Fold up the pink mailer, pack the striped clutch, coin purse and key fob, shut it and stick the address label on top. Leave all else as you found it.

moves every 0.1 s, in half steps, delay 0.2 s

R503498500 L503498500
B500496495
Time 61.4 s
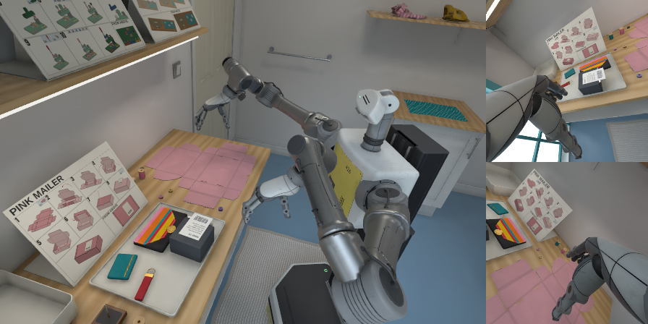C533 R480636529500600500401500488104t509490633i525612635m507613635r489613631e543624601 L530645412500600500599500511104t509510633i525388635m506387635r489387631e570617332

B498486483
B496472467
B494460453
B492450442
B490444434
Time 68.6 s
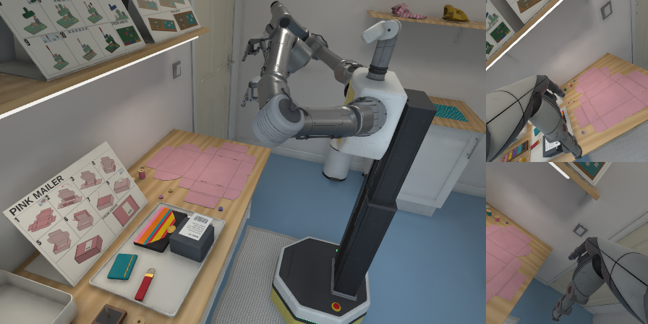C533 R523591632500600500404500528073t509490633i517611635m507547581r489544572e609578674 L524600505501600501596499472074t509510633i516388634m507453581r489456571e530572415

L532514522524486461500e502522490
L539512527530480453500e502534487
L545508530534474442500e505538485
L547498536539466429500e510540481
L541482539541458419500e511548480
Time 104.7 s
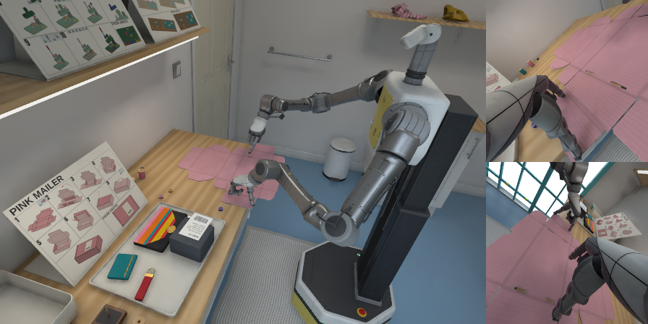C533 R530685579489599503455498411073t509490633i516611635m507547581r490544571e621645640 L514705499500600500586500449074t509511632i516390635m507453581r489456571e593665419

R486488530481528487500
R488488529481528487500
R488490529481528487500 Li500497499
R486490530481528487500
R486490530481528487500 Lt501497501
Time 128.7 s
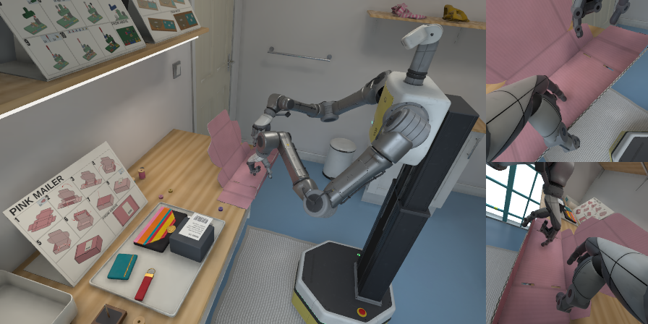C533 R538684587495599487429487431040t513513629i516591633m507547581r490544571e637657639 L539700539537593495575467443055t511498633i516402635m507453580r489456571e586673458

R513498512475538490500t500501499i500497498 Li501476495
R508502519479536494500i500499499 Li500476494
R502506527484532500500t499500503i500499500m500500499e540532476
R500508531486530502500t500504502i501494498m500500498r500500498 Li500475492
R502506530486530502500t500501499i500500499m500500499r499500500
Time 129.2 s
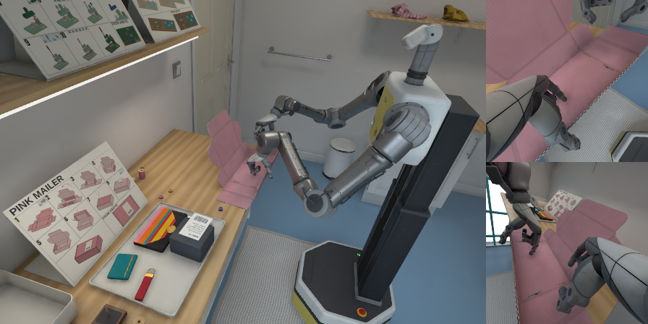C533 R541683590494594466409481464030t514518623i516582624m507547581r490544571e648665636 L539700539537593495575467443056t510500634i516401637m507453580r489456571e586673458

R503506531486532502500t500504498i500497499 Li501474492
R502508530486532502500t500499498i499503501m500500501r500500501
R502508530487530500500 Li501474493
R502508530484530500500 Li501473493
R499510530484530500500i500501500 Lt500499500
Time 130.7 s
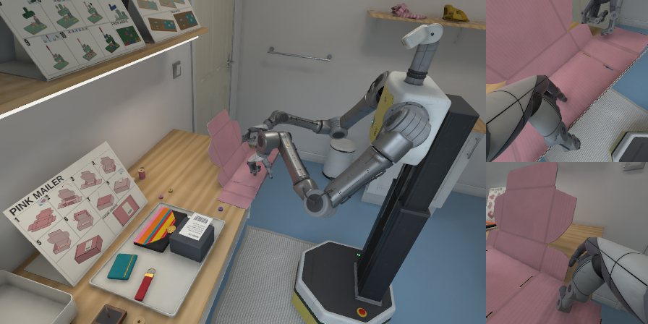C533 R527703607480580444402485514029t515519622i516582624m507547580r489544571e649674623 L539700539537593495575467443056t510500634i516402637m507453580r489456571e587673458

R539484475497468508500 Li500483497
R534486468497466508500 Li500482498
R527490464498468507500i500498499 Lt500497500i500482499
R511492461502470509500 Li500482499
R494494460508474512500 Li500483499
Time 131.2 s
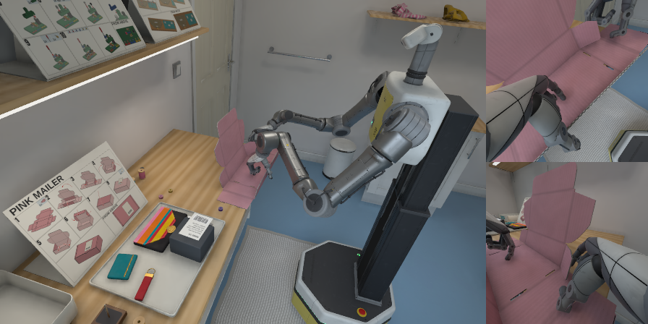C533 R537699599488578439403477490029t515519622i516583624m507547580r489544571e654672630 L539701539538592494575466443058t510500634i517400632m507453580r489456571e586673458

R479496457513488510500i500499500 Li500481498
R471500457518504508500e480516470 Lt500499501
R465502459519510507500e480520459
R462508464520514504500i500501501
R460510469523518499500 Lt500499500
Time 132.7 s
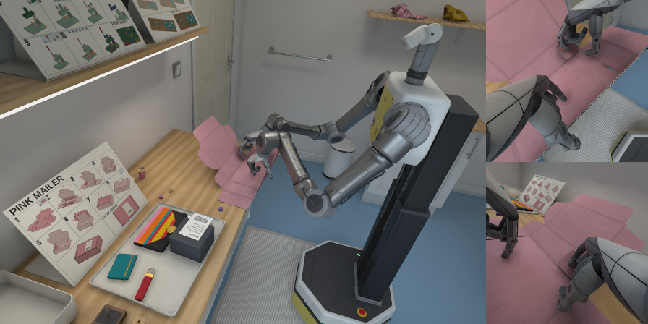C533 R525701582484592465404477483029t515519622i516582623m507547580r489544571e642676616 L539700539537593495575467443056t510499634i516401636m507453580r489456571e587673458

R530436519484488503500i500499500 Li500476493
R539446506502498506500 Li500475494
R549460492518508511500 Li500475494
R554466486523512512500
R548470485522512510500 Li501474492
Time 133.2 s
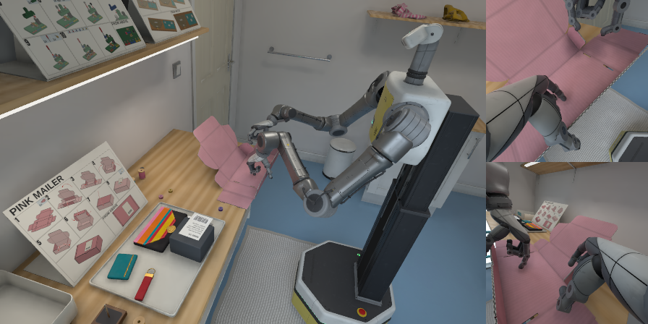C533 R534686585483587453408469476029t515519622i516582623m507547580r489544571e649672627 L539700539537593495575467443057t510500634i516401635m507453580r489456571e587673458

R526484491514508507500 Lt500499500i501474492
R506496498
hold
Li500474491
hold
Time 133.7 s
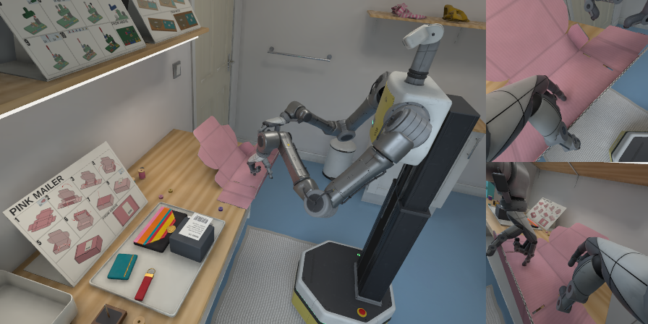C533 R544680583473591469409465478029t515519622i516582623m507547580r489544571e659676624 L539700539537593495575467443057t510500634i516400636m507453580r489456571e587673458

Lt500498500i500473492
R518502506501504507500
R547502512503512519500
R567502516501518526500 Li500472492
R571502518501520528500 Li501471491
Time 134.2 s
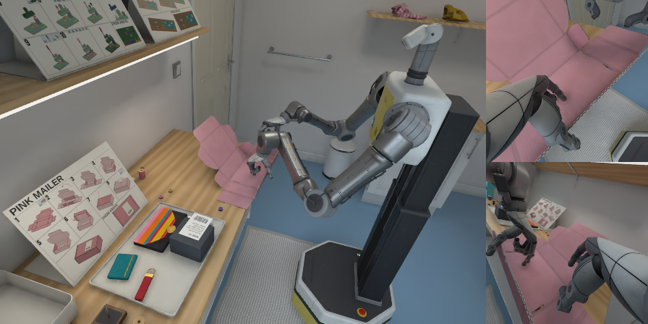C533 R545680584471591469409463479029t515519622i516582623m507547580r489544571e661677623 L539700539537593495575467443056t510499634i516401636m507453580r489456571e587673458

R573512514502516524500
R575526504503510521500
R578538496502506517500 Li501471488
R582548491502502511500 Li501474490
R567560489502498509500 Li501476490
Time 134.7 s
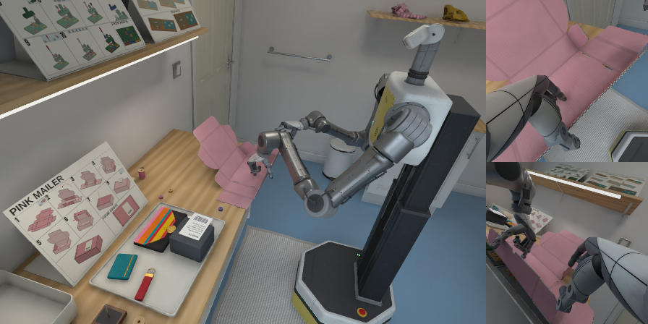C533 R564682588447581477418443491029t515519622i516582623m507547580r489544571e693683609 L540700538537593495575467443056t511499634i516400637m507453580r489456571e587673458

R543570492501498507500 Lt500501500i501481491
R515582495 Li502484492
R490592498500500497500 Li501485495
R471570506498498494500 Li501485497
R458530518493494492500 Lt500497501i500485498
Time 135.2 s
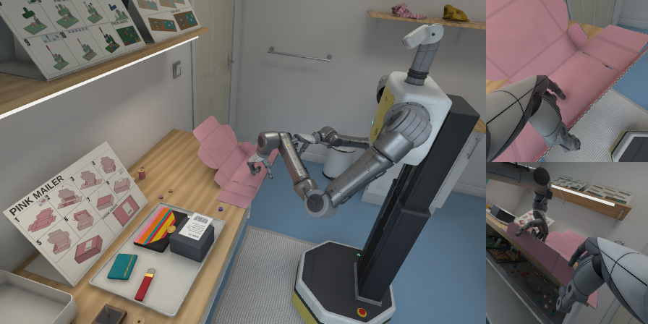C533 R579698585440577478423437490029t515519622i516582623m507547580r489544571e714679603 L539700539537593495575467443060t510501633i517397632m507453580r489456571e587673458

R447500522490488488500e436494576
R443488517484486485500e424486589 Li500486499
R444482506483484480500e418476595 Lt500497500
R448478495485480476500i500501500e411468593 Lt500498500
R453478482488478474500e406462584 Li500484498
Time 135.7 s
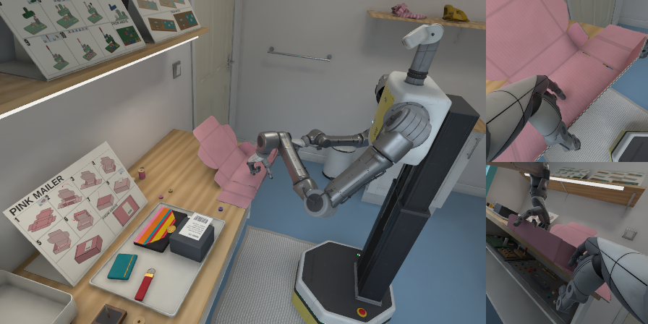C533 R568706589448579468419443489028t515519622i517581623m507547580r489544571e700678617 L539700539537593495575467443058t510500634i517398633m507453580r489456571e586673458

R458480473489478472500 Li500484498
R464480465492474475500i500502500
R469482461497468481500
R478488459501464489500
R486490456502464493500
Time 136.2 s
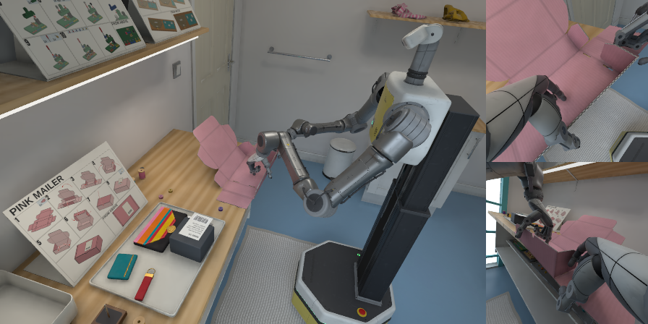C533 R558701583476584451411461477029t515519622i517581623m507547580r489544571e675668639 L539700539537593495575467443056t511498634i516400636m507453580r489456571e586673458

R498496457502464499500e433462523 Lt500500499i501482495
R512502458501462504500i500501501e451474513
R513504473501472504500 Lt500501500
R506502489
R497500505500504497500 Li500482496
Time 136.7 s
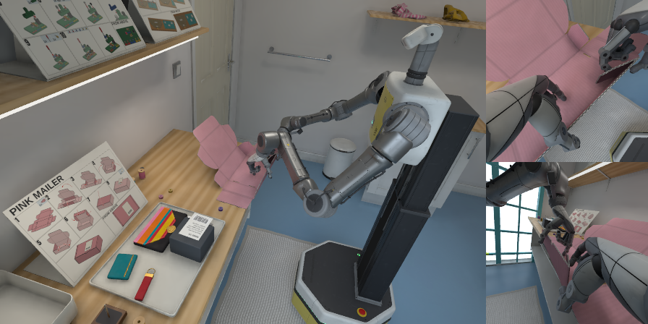C533 R556700571497585448422465448029t515519622i516583623m507547580r489544571e655656648 L539700539537593495575467443056t511499633i516400636m507453580r489456571e587673458

R487496519499520496500
R486476523499526496500i500499500
R493450522499522496500 Li500482495
R495440528497516500500 Lt500498500i500481495
R494442536497512505500i500499499
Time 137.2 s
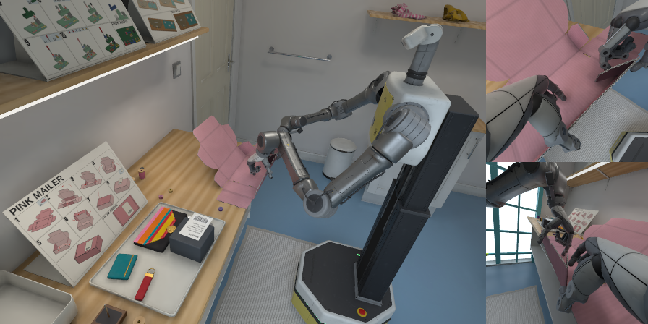C533 R555698573495585448419466453029t515519622i516583624m507547580r489544571e657656649 L539700539537593495575467443058t510500634i516399636m507453580r489456571e587673458

R494450548497506508500
R493458556495500510500
R492472543495496507500
R496488520497498503500
Lt500499501
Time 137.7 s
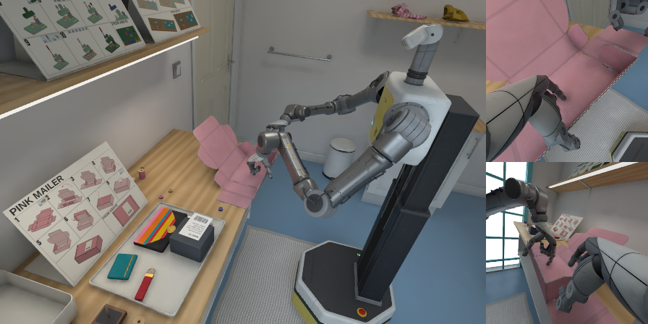C533 R554683585486583446417461461029t515519622i516582623m507547580r489544571e662649655 L539700539537593495575467443057t510499634i516399635m507453580r489456571e587673458

hold
Li501481496
hold
Li501481495
R497504497
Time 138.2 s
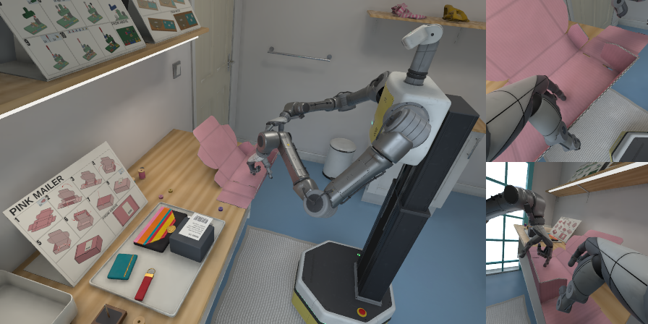C533 R554681587485582445417459461029t515519622i516582623m507547580r489544571e662647657 L539700539537593495575467443058t510500634i516399636m507453580r489456571e586673458

hold
Lt500498500
hold
Li501480494
R503502500504502502500
R519512507519512510500
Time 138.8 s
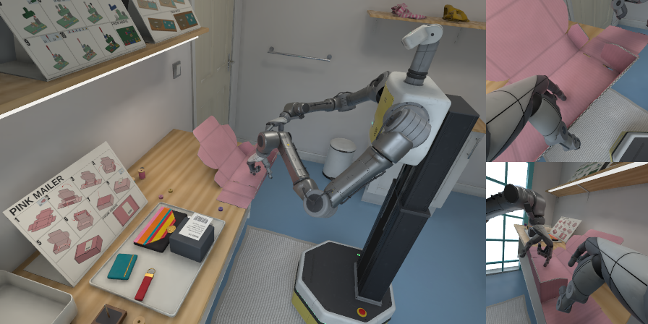C533 R554682587485582445417459461029t515519622i516582623m507547580r489544571e662647657 L539700539537593495575467443057t510499634i516399636m507453580r489456571e586673458

R538518510533522517500 Lt500498500
R546518511538528520500
R544526515538528520500 Li500480495
R535550522527522513500
R523574527517512507500
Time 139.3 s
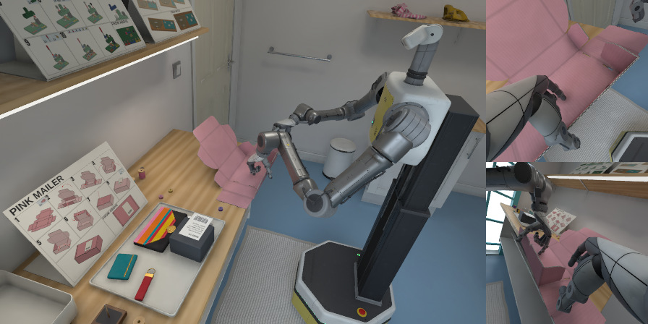C533 R561685591468590469416458465029t515519622i516582623m507547580r489544571e676657650 L539700539537593495575467443057t511498634i516398635m507453580r489456571e586673458

R509594529
R497592524 Lt500500499
R483556517 Li500482496
R474518512
R474502509500498500500 Lt500501500
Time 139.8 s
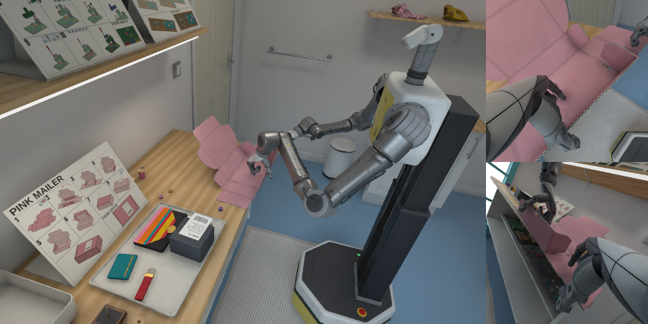C533 R565706598462590481416458467029t515519622i516582623m507547580r489544571e688666640 L539700539537593495575467443057t511498633i516398635m507453580r489456571e586673458

R478498508500496500500
R481500508500494500500
R481498508500492500500 Lt500500501
R482500510502492499500 Li501483496
R484500509500492500500
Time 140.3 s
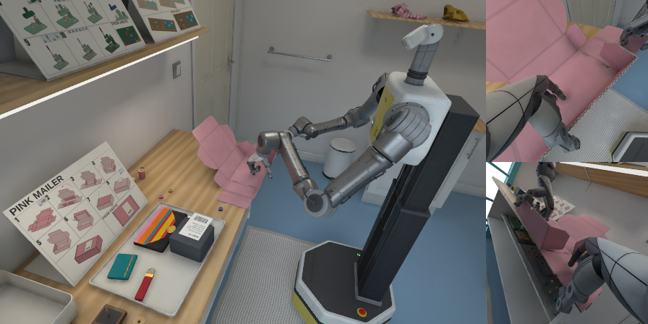C533 R559706601462590479417457464030t514518622i516582623m507547580r489544571e682664643 L539700539537593495575467443059t510500633i516397635m507453580r489456571e586673458

R488498505t500502500 Li501485496
R498498501 Li501487496
R516494494 Lt500499500
R528482486 Li502488497
R525448473 Li502489497
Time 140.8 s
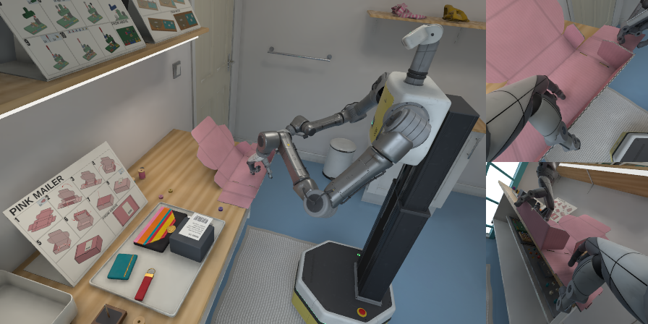C533 R557706602463590478419457461029t515520622i516582623m507547580r489544571e677659648 L539700539536593496575468443060t510500634i516395635m507453580r489456571e587673458

R515428469t500499500
R507452478 Li502490498
R501484492 Lt500499500i501491498
Li501492499
Li501493498
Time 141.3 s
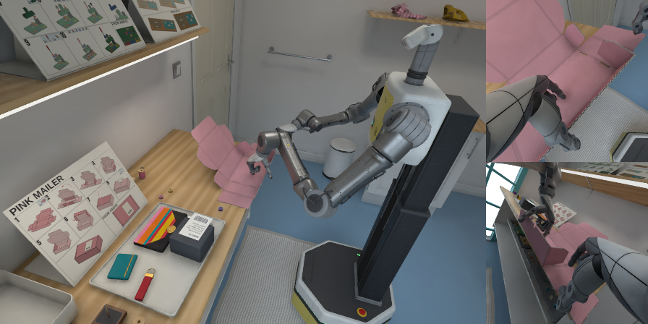C533 R562694597463590478419457461029t515520622i516582623m507547580r489544571e682659648 L539700539536593496576468443060t510500634i516395635m507453580r489456571e587673458

R498492494t500497502i500503502 Lt500498500i501493499
R499458477t499494506i500506506 L510526494i501493499
R497430460502502496500t497490508i500506507 L515526493i501494499
R489442454501508480500t498491509i500506509 L516528491
R480470452503514466500t498489505i500509506e417524477 L516528491i502497499
